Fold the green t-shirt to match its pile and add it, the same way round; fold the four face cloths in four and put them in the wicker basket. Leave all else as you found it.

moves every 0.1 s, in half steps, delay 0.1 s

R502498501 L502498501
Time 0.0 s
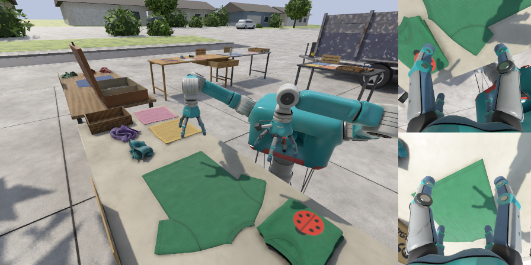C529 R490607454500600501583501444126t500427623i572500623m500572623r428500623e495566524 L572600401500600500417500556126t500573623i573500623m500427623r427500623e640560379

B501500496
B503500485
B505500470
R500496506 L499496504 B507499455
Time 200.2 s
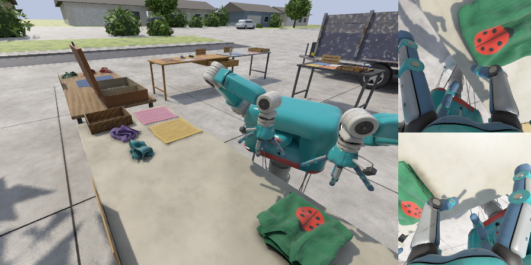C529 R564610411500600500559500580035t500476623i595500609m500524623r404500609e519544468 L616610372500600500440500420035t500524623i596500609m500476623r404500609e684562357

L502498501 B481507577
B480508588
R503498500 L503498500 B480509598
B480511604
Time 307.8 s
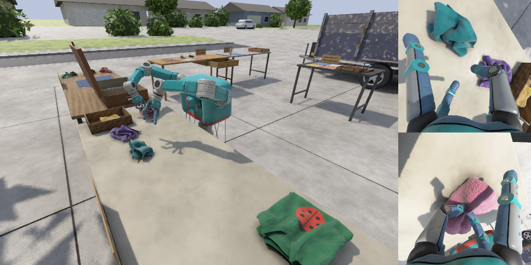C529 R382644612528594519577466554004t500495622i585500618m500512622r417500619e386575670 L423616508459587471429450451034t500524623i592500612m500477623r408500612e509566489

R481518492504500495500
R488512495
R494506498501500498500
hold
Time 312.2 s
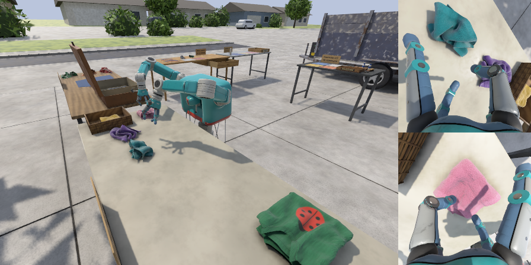C529 R389634616500600499582501557044t500471623i596500608m500529623r408500612e392566687 L423616508459587471429450451034t500524623i592500612m500477623r408500612e509566489

R543526526498500506500
R542532525498500506500
R534540521496500505500
R527546518496500505500
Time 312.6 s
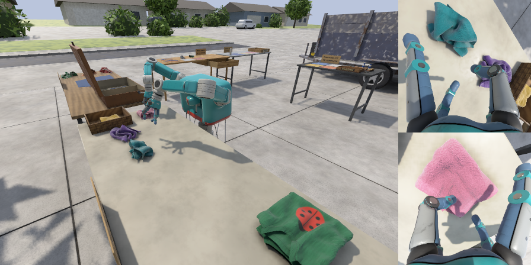C529 R399640621495600497582505557044t500471623i596500608m500529623r408500612e393567692 L423616508459587471429450451034t500524623i592500612m500477623r408500612e509566489

R518542510
R507536504
R502526501
R502514501
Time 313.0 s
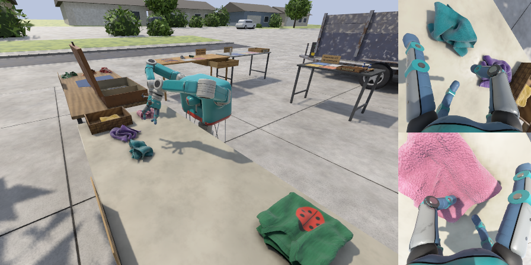C529 R402650623493600495582508557044t500471623i596500608m500529623r408500612e392571692 L423616508459587471429450451034t500524623i592500612m500477623r408500612e509566489

R502504501
R502500501
hold
hold
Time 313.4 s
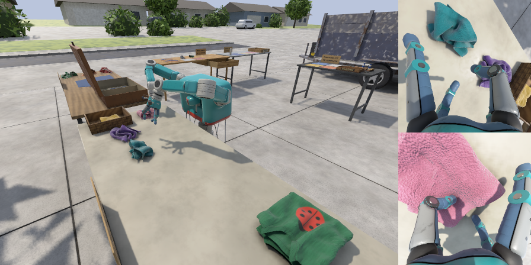C529 R402652623494600495582508557044t500471623i596500608m500529623r408500612e391572691 L423616508459587471429450451034t500524623i592500612m500477623r408500612e509566489

R498504499e500496494
R497510497
R497508497
Rt500498501
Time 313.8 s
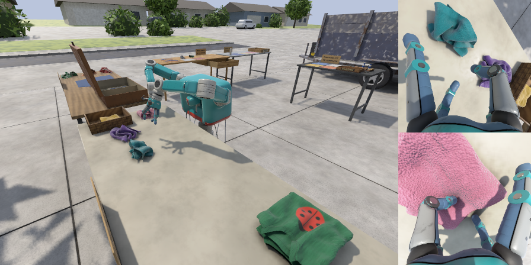C529 R402654623493600495582508557043t500473622i596500608m500529623r408500612e391572691 L423616508459587471429450451034t500524623i592500612m500477623r408500612e509566489

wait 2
Rt500503501m500495500
hold
Rt500503501m500495500
Rt500504500m500495500
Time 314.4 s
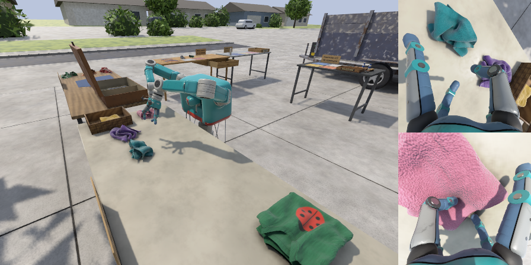C529 R401654622493600495582509557038t500475623i596500608m500526623r408500612e391572690 L423616508459587471429450451034t500524623i592500612m500477623r408500612e509566489

Rt500505500m500495500
Rt500505500m500495500
Rt500505500m500494500
Rt500499500m500494500
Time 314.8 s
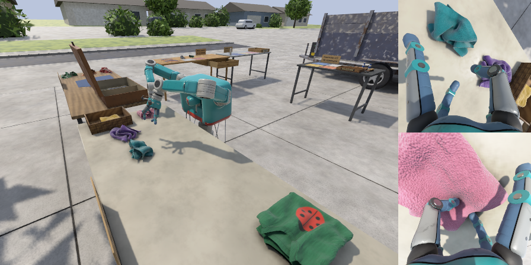C529 R401653622493600495582509557029t500478623i596500608m500521623r408500612e391572690 L423616508459587471429450451034t500524623i592500612m500477623r408500612e509566489

Rm500494500
Rm500494499
Rm500493499
Rm500494499
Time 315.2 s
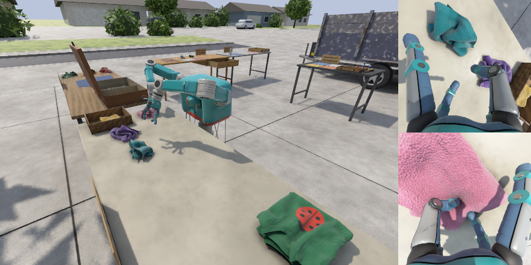C529 R402653622493600495582509557024t500478623i596500608m500515624r408500612e391572690 L423616508459587471429450451034t500524623i592500612m500477623r408500612e509566489

Rm500495500
Rm500495500
Rm500495500
Rm500494500
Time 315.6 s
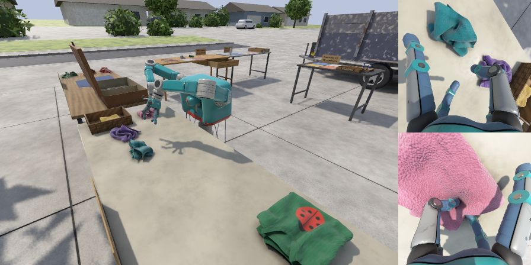C529 R402653622493600495582509557018t500478623i596500608m500510624r408500612e391572690 L423616508459587471429450451034t500524623i592500612m500477623r408500612e509566489

Rm500493501
Rm500493501
Rm500492500
Rt500507498i499500501m500488491r497500497
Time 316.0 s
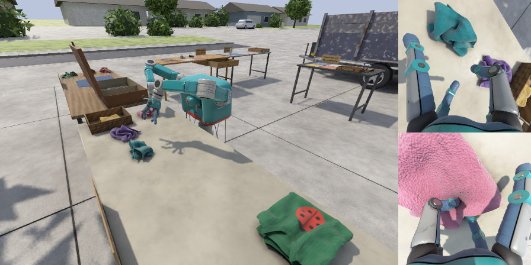C529 R402653622493600495582509557014t500478623i596500608m500505626r408500612e391572690 L423616508459587471429450451034t500524623i592500612m500477623r408500612e509566489

Rt500513494i497500503m500479483r499500500
Rt500518492i495500504m500475478r502500502
Ri495500504m500479483r504500503
R503502503t500515493i495500504m500480484r505500504
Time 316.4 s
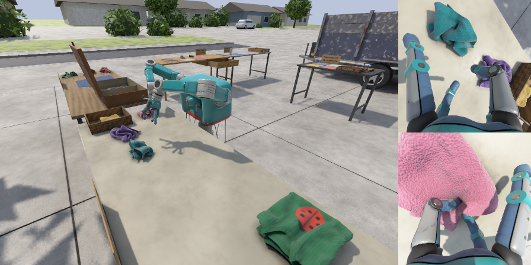C529 R401654622493600495582509557004t500480622i594500610m500498622r408500612e391572690 L423616508459587471429450451034t500524623i592500612m500477623r408500612e509566489

Ri495500504r505500504
Ri494500504r505500503
Ri494500504r503500502
Ri494500504r502500501
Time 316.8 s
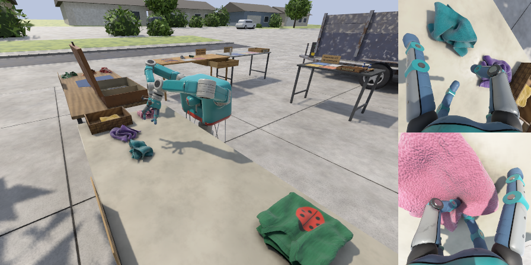C529 R401654622493600495582509557004t500481622i588500615m500498622r414500617e391572690 L423616508459587471429450451034t500524623i592500612m500477623r408500612e509566489

Ri494500503r503500502
Ri494500503
Ri494500503r503500502
Ri495500503r501500501
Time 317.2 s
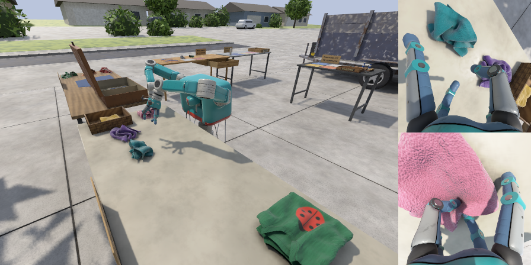C529 R401654622493600495582509557004t500481622i580500619m500498622r417500619e391572690 L423616508459587471429450451034t500524623i592500612m500477623r408500612e509566489

Ri496500502
Rr499500499
Rr498500498
hold
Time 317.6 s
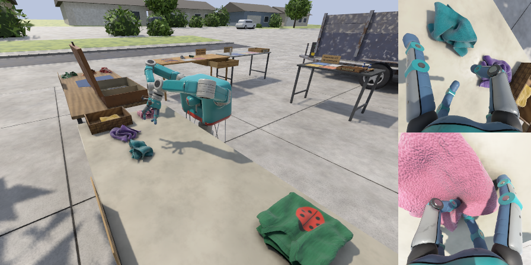C529 R401654622493600495582509557004t500481622i575500622m500498622r418500619e391572690 L423616508459587471429450451034t500524623i592500612m500477623r408500612e509566489

hold
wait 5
R503496503
R502490501
R498476499
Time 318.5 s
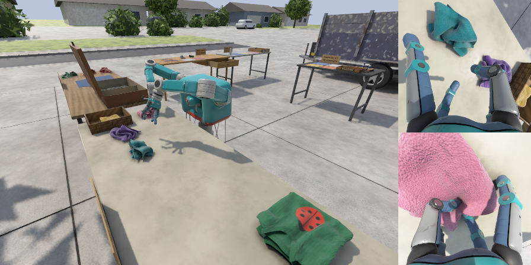C529 R402653623493600495582508557004t500481622i575500622m500498622r420500620e391572691 L423616508459587471429450451034t500524623i592500612m500477623r408500612e509566489

R497462497
R497452497
R497444497
R496440499
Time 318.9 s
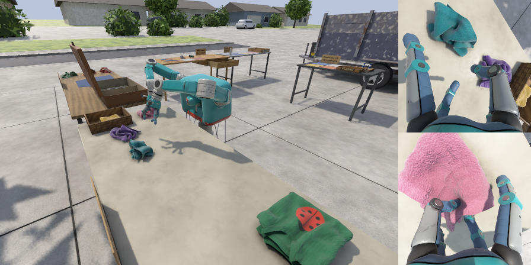C529 R401646622494600495582508557004t500481622i575500622m500498622r420500620e393569692 L423616508459587471429450451034t500524623i592500612m500477623r408500612e509566489

R497440497501500498500
R498440496503500497500
R498438496504500495500e511474499
R498440496502500494500
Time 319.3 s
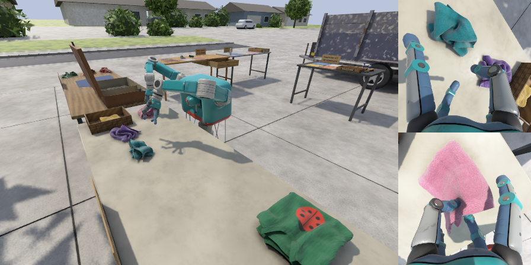C529 R400634621494600496582507557004t500481622i575500622m500498622r420500620e395566694 L423616508459587471429450451034t500524623i592500612m500477623r408500612e509566489

R500440494501500496500
R501440496503500497500
R501442496504500495500
R501448496
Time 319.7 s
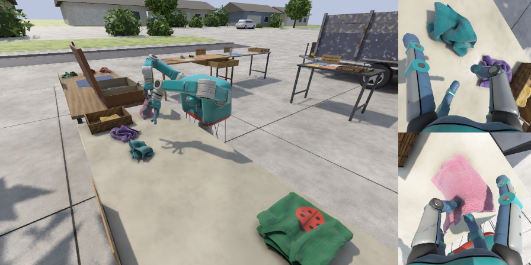C529 R399621620498600498582503557004t500481621i575500622m500498622r420500620e397561693 L423616508459587471429450451034t500524623i592500612m500477623r408500612e509566489

R503458497503500497500
R503470497
R501482498
R500490500
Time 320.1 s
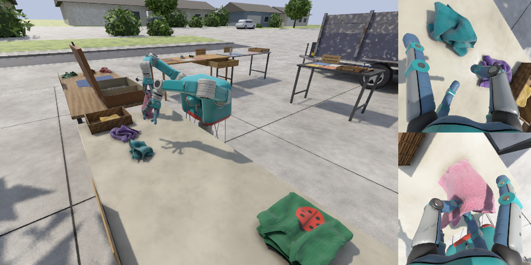C529 R399612619500600500582500557004t500481621i575500622m500498622r420500620e398559692 L423616508459587471429450451034t500524623i592500612m500477623r408500612e509566489

hold
hold
hold
hold
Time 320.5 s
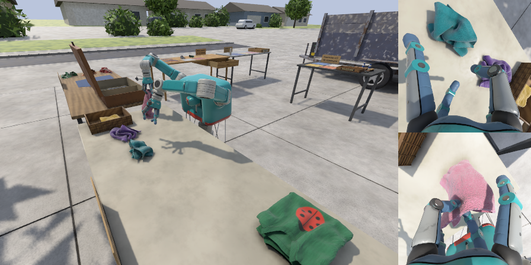C529 R399611619500600500582500557004t500481621i575500622m500498622r420500620e398558691 L423616508459587471429450451034t500524623i592500612m500477623r408500612e509566489

hold
R500490500
R498482499
R495470496499500502500
R494460492497500503500
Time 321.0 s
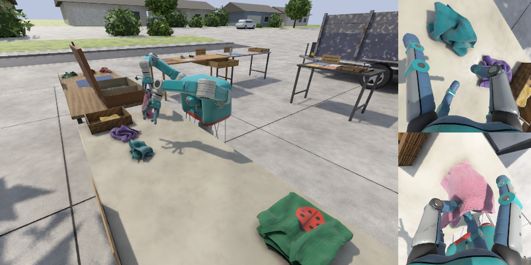C529 R399610619500600500582500557004t500481621i575500622m500498622r420500620e398558691 L423616508459587471429450451034t500524623i592500612m500477623r408500612e509566489

R492454491497500503500
R489450488497500503500
R488448490497500503500e509480489
R489446491497500503500
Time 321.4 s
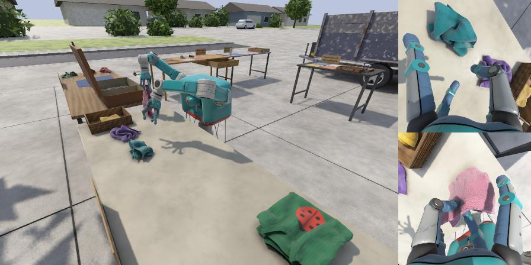C529 R397601616498600498582503557004t500481621i575500622m500498622r420500620e399556689 L423616508459587471429450451034t500524623i592500612m500477623r408500612e509566489

R491448489498500506500
R489450488
R489450491497500503500
R491454492497500503500
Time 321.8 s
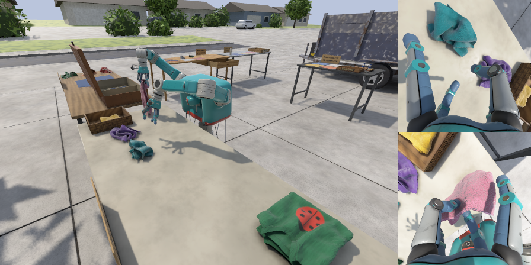C529 R394590614495600497582506556004t500481622i575500622m500498622r420500620e400552686 L423616508459587471429450451034t500524623i592500612m500477623r408500612e509566489

R494468495
R497480497499500502500
R500490500
R502494501
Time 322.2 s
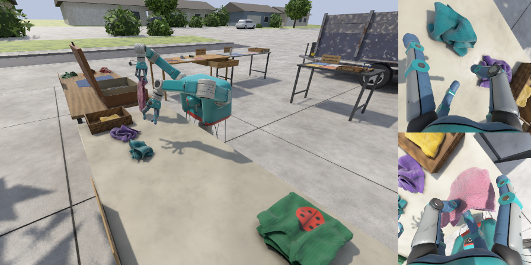C529 R392583612494600495582508556004t500481622i575500622m500498622r420500620e401550684 L423616508459587471429450451034t500524623i592500612m500477623r408500612e509566489

hold
hold
hold
hold
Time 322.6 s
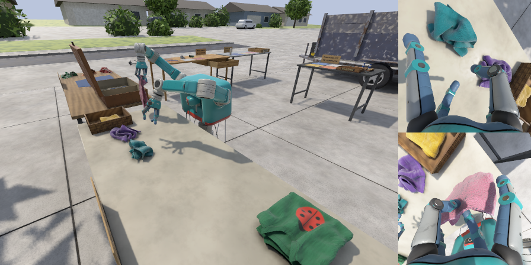C529 R392582612494600495582508556004t500481622i575500622m500498622r420500620e401550684 L423616508459587471429450451034t500524623i592500612m500477623r408500612e509566489

hold
hold
hold
hold
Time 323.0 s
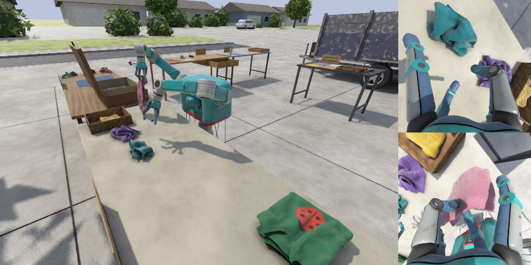C529 R392583612494600495582508556004t500481622i575500622m500498622r420500620e401550684 L423616508459587471429450451034t500524623i592500612m500477623r408500612e509566489

hold
hold
hold
hold
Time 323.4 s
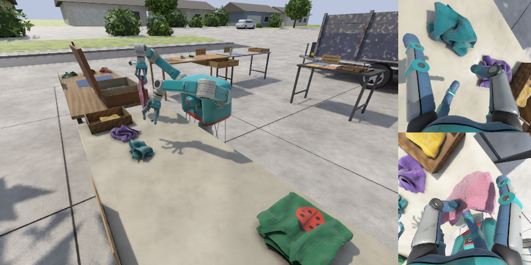C529 R392583612494600495582508556004t500481622i575500622m500498622r419500620e401550684 L423616508459587471429450451034t500524623i592500612m500477623r408500612e509566489

hold
hold
hold
hold
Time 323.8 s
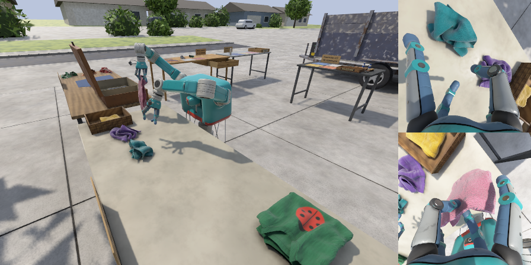C529 R392583612494600495582508556004t500481622i575500622m500498622r419500620e401550684 L423616508459587471429450451034t500524623i592500612m500477623r408500612e509566489

hold
hold
hold
hold
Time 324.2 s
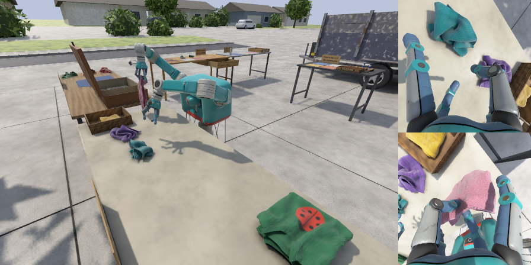C529 R392583612494600495582508556004t500481622i575500622m500498622r419500620e401550684 L423616508459587471429450451034t500524623i592500612m500477623r408500612e509566489

hold
hold
hold
hold
